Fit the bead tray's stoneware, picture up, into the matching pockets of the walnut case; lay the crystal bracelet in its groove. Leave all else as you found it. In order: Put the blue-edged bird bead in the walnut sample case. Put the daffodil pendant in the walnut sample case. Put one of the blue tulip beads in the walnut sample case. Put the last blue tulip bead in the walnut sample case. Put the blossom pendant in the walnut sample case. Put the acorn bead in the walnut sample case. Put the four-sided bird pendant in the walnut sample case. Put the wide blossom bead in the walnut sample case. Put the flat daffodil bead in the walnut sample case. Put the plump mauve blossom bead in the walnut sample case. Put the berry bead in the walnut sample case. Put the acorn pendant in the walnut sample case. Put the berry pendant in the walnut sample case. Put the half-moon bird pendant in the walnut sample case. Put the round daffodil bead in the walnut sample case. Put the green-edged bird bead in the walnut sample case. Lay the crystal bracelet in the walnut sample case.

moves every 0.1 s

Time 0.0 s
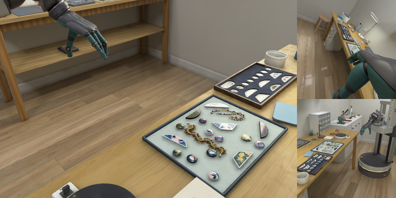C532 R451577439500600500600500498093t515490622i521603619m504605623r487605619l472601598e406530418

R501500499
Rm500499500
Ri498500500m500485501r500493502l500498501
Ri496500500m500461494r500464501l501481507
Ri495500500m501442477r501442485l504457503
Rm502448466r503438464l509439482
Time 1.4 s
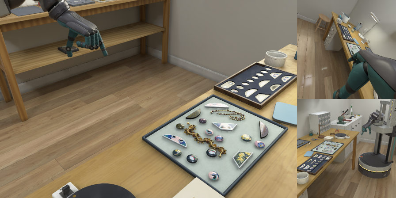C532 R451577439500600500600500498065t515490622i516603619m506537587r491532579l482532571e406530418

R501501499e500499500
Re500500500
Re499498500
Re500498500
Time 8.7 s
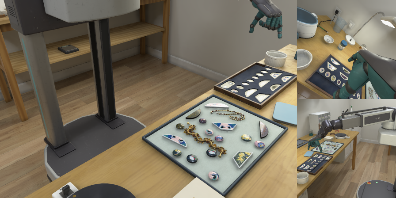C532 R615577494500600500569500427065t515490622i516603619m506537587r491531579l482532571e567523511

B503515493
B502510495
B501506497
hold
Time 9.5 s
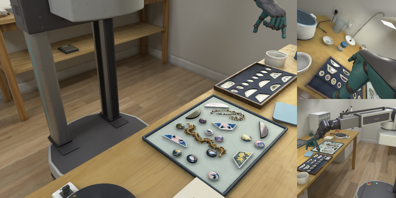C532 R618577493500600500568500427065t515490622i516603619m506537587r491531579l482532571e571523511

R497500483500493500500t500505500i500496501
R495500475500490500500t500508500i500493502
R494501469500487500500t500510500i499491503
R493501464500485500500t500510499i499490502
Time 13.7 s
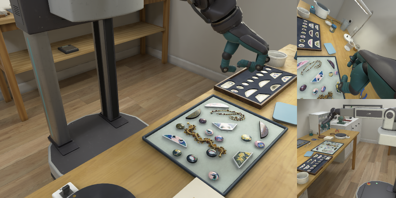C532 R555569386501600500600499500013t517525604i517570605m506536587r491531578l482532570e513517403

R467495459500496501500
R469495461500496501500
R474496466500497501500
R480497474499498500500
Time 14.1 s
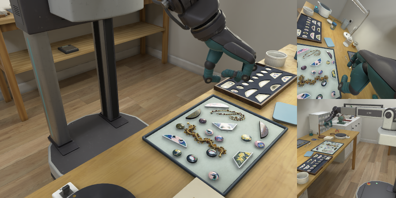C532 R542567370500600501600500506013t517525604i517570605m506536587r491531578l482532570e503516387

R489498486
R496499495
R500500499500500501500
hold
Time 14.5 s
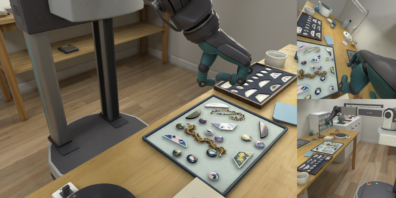C532 R539567366500600500600500507013t517525604i517570605m506536587r491531578l482532570e501515383

hold
R500500500
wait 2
R500509497500503500500
R500519494500507499500
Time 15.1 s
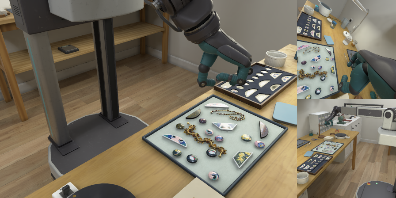C532 R539568366500600500600500505013t517525604i517570605m506536587r491531578l482532570e501516383

R499530490500511499500
R499538488500514499500
R499542487500516499500
R499544486500517499500
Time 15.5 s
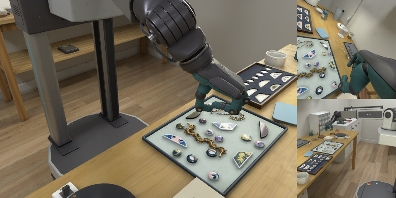C532 R539583361502600500599499486013t517525604i517570605m506536587r491531578l482532570e500530384

R499546486499517499500
R499546487499518499500
R499545488499517500500
R499543488499516500500
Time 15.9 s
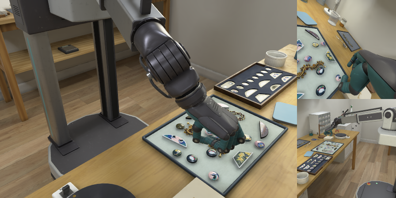C532 R538603356502600500592498461013t517525604i517570605m506536587r491531578l482532570e500547385

R500537491499513499500
R500529494499510499500
R500517497
R500509499
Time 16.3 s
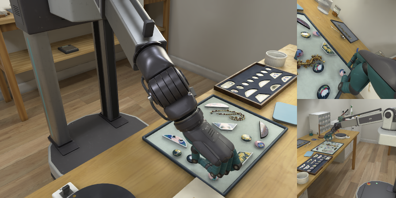C532 R538615353504600499585496448013t517525604i517570605m506536587r491531578l482532570e501558386

hold
R500501500
hold
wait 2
R501502499
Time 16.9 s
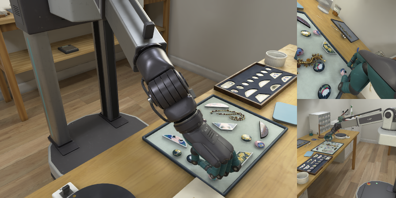C532 R538616353503600498585496448013t517525604i517570605m506536587r491531578l482532570e501559386

R502504499
R502505499
R501505500
R500506500
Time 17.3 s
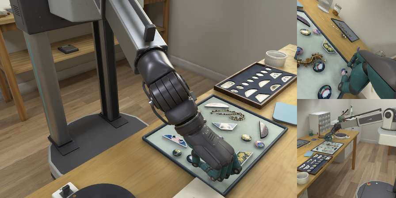C532 R539618353503600498586496448013t517525604i517570605m506536587r491531578l482532570e501560386

R500506500
R500506500
R500506500
R500506499
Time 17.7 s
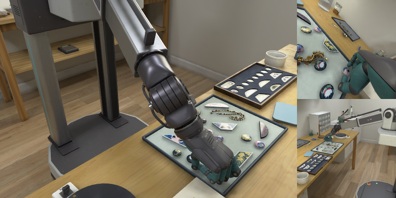C532 R538621353503600498586496448013t517525604i517570605m506536587r491531578l482532570e501562386

R500506499
R500506500
R500500500
hold
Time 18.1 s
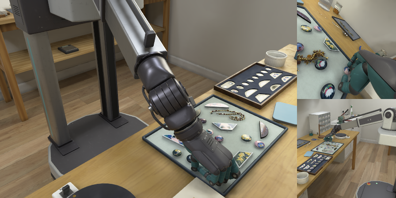C532 R538621353503600498585496448013t517525603i517570605m506536587r491531578l482532570e501563386

R501500499
hold
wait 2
Rt500502500i500498500
Rt500505500i500495500
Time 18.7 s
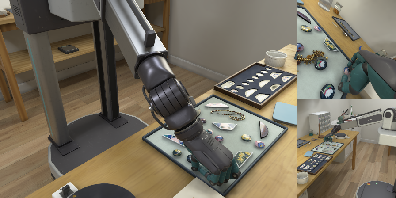C532 R539621353503600498586496448012t517526604i517570605m506536587r491531578l482532570e501563386

hold
Ri500495499
R500500500t500502500i501495499
Rt500499500i500498499
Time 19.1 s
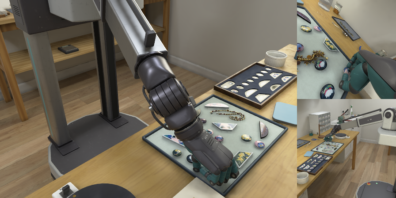C532 R539621353503600498586496448005t517530604i518565605m506536587r491531578l482532570e501563386

Ri500498499m500500499
Rt500502499i500497499m500499497r500499496l501500497
Rm501498496
Rt501504499i501496499m501498496r500499496l502499496
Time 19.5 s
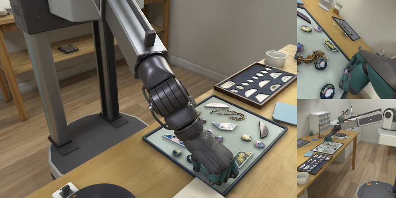C532 R538621353503600498586496448004t517530603i518564605m506534584r492531575l482532567e501563386

Rt501504499i501496499m500498496r500499496l501499496
Rm500499496r500499496
Rr500499496l501500498
Ri500496498m500500497r500499496l501500498
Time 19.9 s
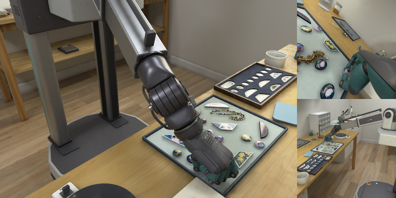C532 R538621353503600498586496448002t518531604i519563605m507533579r492529572l483531564e501563386

Rr500500497
hold
hold
R500500499
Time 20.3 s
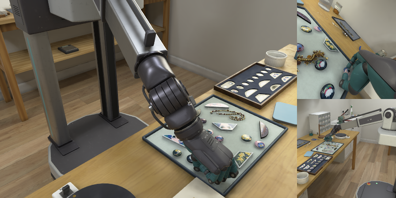C532 R538621353503600498586496448002t518531604i518563605m507533578r492529570l483531562e501563386

hold
R500500499500501501500
R501499500t500504498i501496499m500500498r500500497l501500500
R501499500500500500500t500506497i501494498m500500497r500500496l501500498
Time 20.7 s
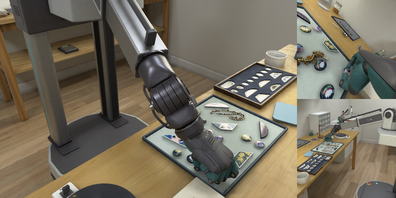C532 R539621353503600498585497448001t518532604i518563605m507533577r492529569l483531562e502562386

R500497500i501493498m500499496
R500491500t500507497i501492497m500499496r500499496l501500498
R501483501m500499496r500500496l500500498
R504475509500501500500m500500497
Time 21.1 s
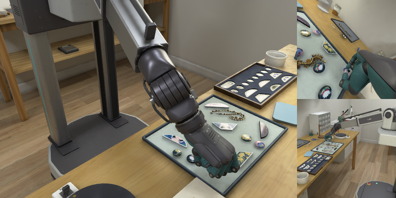C532 R539616354503600498585497448001t518532605i518562605m507532572r492529566l483530558e501559386

R508471519500502500500
R513477532500503500500
R517488542500504500500
R520496547500504500500
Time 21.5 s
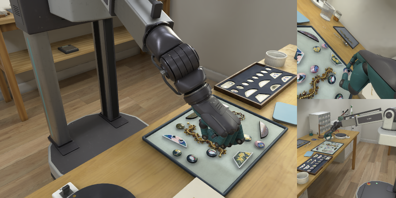C532 R545607369503600498582496443001t518532605i518562605m507533571r492529565l483530558e506551400

R520499547501503500500
R520500547501503500500
R519501547500503500500
R519501547500503500500
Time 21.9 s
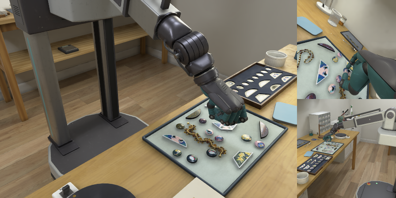C532 R553607389502600497580496439001t518532605i518562605m507533571r492529565l483530558e512550420

R520500547501503500500
R520500548501503500500
R519501547501503500500
R519501547501503500500
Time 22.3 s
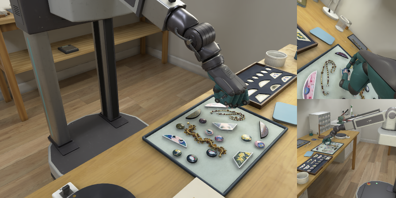C532 R561607410502600498576497436001t518532605i518562605m507533571r492529565l483530558e519549440

R520500546500504500500
R520500547500504500500
R520500547501503500500
R519501547501503500500
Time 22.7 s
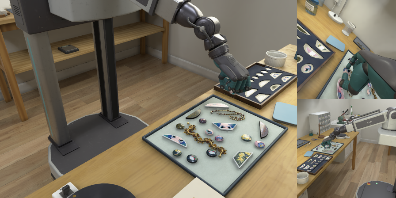C532 R570607431502600497573497432001t518532605i518562605m507533571r492529565l483530558e526549458

R519502547501503500500
R519505546501503499500
R517510542501503499500
R512517529501503500500
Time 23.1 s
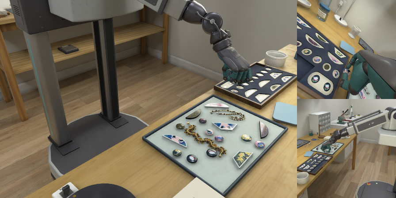C532 R577610450502600497569496428001t518532605i518562605m507533571r492529565l483530558e533551475

R507521515
R502516505
R500508500
R500503499
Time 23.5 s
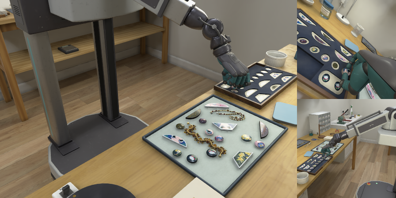C532 R579616452502600497569497427001t518532605i518562605m507533571r492529565l483530558e535556479

hold
Rt500507495i501494497m500500499r499500498l501501499
hold
hold
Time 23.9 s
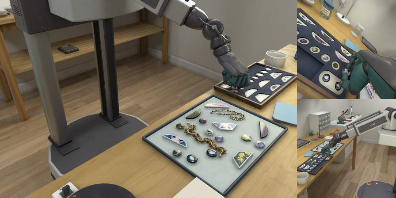C532 R579616452502600498569497428000t518532604i518563605m507533570r492529564l483531556e535556479

R499501497
R500502496
R500503496
R500504497
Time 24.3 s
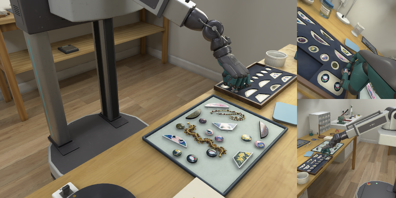C532 R579617451502600498569497428000t518532604i518563605m507533570r492529564l483531556e535557478

R500505498
R500504499
hold
R500500499
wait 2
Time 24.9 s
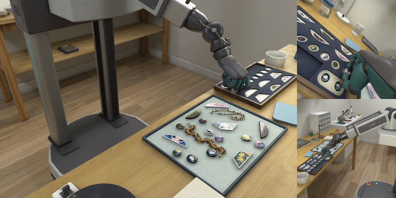C532 R579618451502600498569497428000t518533604i518563605m507533570r492529564l483531556e535558478

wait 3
Rt500504498i501495498
Rt500501500i500499500r500500499l501500500
Rt500499500i500501500r500500499l499500500
Rr499500500l500500501
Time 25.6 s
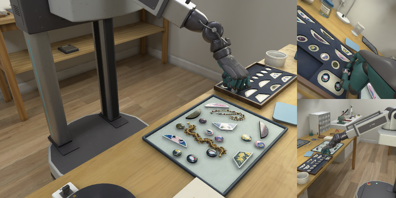C532 R579618451502600498569497428001t518532604i518564605m507533570r492529563l482531556e535558478

Rt500499499i500502500r500500501l501500500
Rt500498500r500500501l501500500
Rt500497500i499504501m500500501l501500501
Ri499504501l500500501
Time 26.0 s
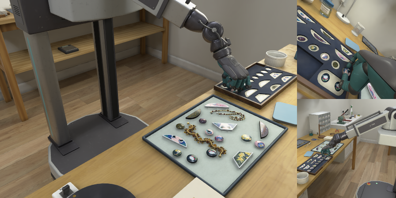C532 R579618451502600498569497428005t518529604i518566605m507533570r492529565l482531557e535558478

Ri499504501
hold
Ri499503500
R501500498
hold
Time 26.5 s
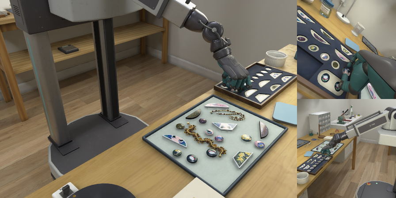C532 R579618451502600498569497428007t518529604i517569606m507533571r492529565l482531557e535558478

Ri500499500m500500501r500500501l501500501
Ri500498500m500501504r500500503l501500503
hold
hold
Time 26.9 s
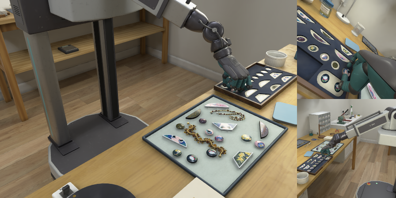C532 R579618451502600498569497428007t518528604i517568606m507533574r492529568l483531559e535558477

R500490498t500496500i500503500m500501505r500500503l500500502
R499480496t499495500i499505499m500501503l500499506
R496476485i499504499m500500507r500500503l500500506
R493477471m499502507r500501503l500501504
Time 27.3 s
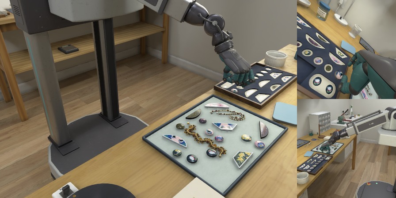C532 R578610447502600498569497428014t517524604i517573605m507534580r492529571l482530564e535552475

R490484459501500501500m499502507r499501503l500501503
R488492452i500499500m500501503r499501503
R488498450501500501500m500501503r499501503l500501502
R488500450r500501503l500501502
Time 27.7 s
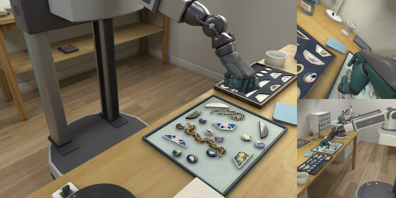C532 R573607427500600500569499428015t517524604i517572605m506535585r491531575l482531567e532548459

R488500450501499501500m500501502r500501503l500501502
R488500449l500501502
R488500450l500501503
R488500450500500501500
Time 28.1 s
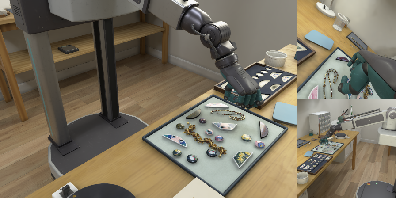C532 R568607406500600501570501429015t517524604i517572605m506536586r491531578l482533569e529548440

R488500450
R488500450500499501500
R487500451
R488502451501500500500
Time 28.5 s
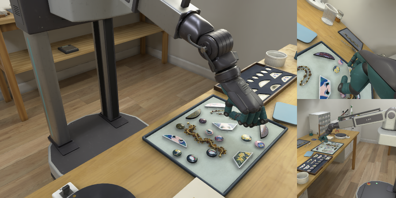C532 R563607385498600502571502429015t517524604i517572605m506536586r491531578l482533570e526549421

R489508453501500501500
R490514457
R493520472
R497523487500500500500
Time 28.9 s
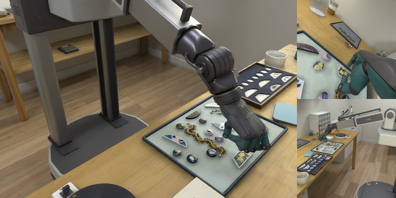C532 R559614370497600503571504430015t517524604i517572605m506536586r491532578l482533570e524554404

R499518496
R499509499
hold
R500501500
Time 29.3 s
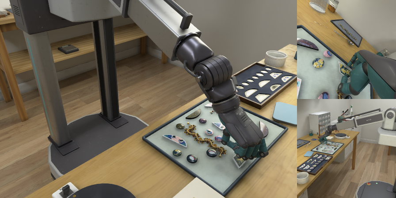C532 R559618369497600503571504430015t517524604i517572605m506536586r491532578l482533570e524558403

hold
hold
R500500499
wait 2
R501501498
R502502496500499501500
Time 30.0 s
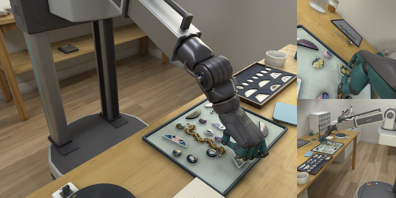C532 R559618369497600503571504430015t517524604i517572605m506536586r491532578l482533570e524558403

R502504497
R501505499
R500505500
R500506500
